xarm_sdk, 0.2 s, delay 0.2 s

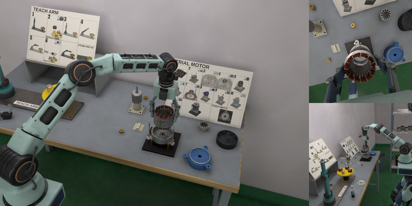R 562 -357 176, 0 0 -100, 1 -100 0, 95. Base. Camera -420 -580 1057, 75 21 -63, 29 -96 3
arm.set_servo_cartesian([562.3, -356.7, 175.9, 179.8, 0.0, 0.5])
arm.set_gripper_position(586)
base.move(0.0, 0.0, 0.0)

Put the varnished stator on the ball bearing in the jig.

arm.set_servo_cartesian([561.6, -355.0, 149.4, 179.6, 0.0, 0.5])
arm.set_gripper_position(520)
